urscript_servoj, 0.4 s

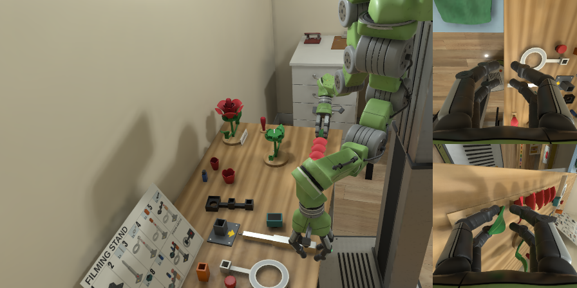R joints 78 -22 47 43 142 142 -32, 181 -336 56, 15 68 -72, 15 70 70, 16, tips 19 -16 146, 18 16 146, -18 16 146, -18 -16 146. L joints 56 -27 70 70 120 148 -130, 280 498 255, 0 0 -100, 97 -23 0, 18, tips 18 17 146, 18 -17 147, -18 -17 147, -18 17 147. Torso joints 845. Base. Camera 327 1185 1094, 19 -80 -56, -98 -14 -14
servoj([1.3691, -0.3763, 0.8249, 0.7585, 2.4765, 2.4771, -0.5570]) # right
rq_move(223) # right
set_thumb([0.019, -0.016, 0.146]) # right
set_index([0.018, 0.016, 0.146]) # right
set_middle([-0.018, 0.016, 0.146]) # right
set_ring([-0.018, -0.016, 0.146]) # right
servoj([0.9823, -0.4722, 1.2184, 1.2200, 2.0940, 2.5786, -2.2641]) # left
rq_move(219) # left
set_thumb([0.018, 0.017, 0.146]) # left
set_index([0.018, -0.017, 0.147]) # left
set_middle([-0.018, -0.017, 0.147]) # left
set_ring([-0.018, 0.017, 0.147]) # left
set_torso([0.845])
set_base([0.000, 0.000, 0.0000])

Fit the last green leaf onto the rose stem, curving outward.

servoj([1.3651, -0.3821, 0.8056, 0.7746, 2.4983, 2.4541, -0.5379]) # right
rq_move(252) # right
set_thumb([0.019, -0.009, 0.146]) # right
set_index([0.018, 0.007, 0.147]) # right
set_middle([-0.018, 0.009, 0.146]) # right
set_ring([-0.018, -0.007, 0.147]) # right
set_base([0.000, 0.000, 0.0003])
